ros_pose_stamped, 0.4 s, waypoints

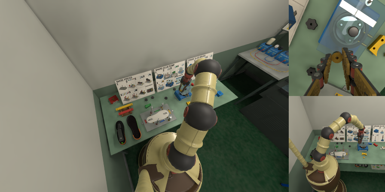R 619 -348 151, 0 -1 -100, -71 -70 1, 24. Base. Camera 48 175 1014, 54 -10 -83, -18 -98 0
pose: {position: {x: 0.6190, y: -0.3483, z: 0.1511}, orientation: {x: 0.923, y: -0.384, z: 0.000, w: 0.007}}
gripper: {position: 0.0238}
base: {forward: 0.0000, left: 0.0000, turn_left: 0.000}

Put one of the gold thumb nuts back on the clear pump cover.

pose: {position: {x: 0.6187, y: -0.3481, z: 0.1489}, orientation: {x: 0.676, y: -0.737, z: 0.004, w: 0.005}}
gripper: {position: 0.0191}
base: {forward: 0.0002, left: 0.0000, turn_left: 0.000}
